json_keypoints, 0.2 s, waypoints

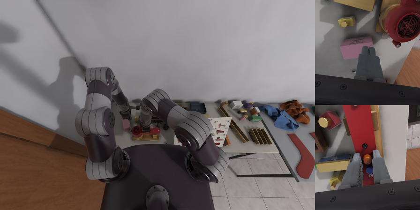R 325 78 909, 0 0 -100, -100 1 0, 22. L 403 223 957, -1 0 -100, -100 1 1, 0. Base. Head 0 56. Camera 14 2 1727, 56 0 -83, 0 -100 0
{"right": {"points": [324.5, 77.6, 1029.5, 346.1, 77.7, 909.5, 303.7, 78.2, 909.4]}, "left": {"points": [403.6, 223.3, 1076.7, 392.8, 223.2, 956.8, 412.8, 223.0, 956.7]}, "base": [0.0, 0.0, 0.000], "head": [-0.001, 0.978]}

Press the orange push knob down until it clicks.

{"right": {"points": [324.1, 79.4, 1032.6, 345.9, 78.6, 912.9, 305.9, 79.1, 912.3]}, "left": {"points": [402.7, 224.7, 1076.7, 390.4, 224.1, 956.7, 415.4, 223.9, 956.7]}, "base": [-0.2, -0.1, 0.000], "head": [-0.005, 0.976]}
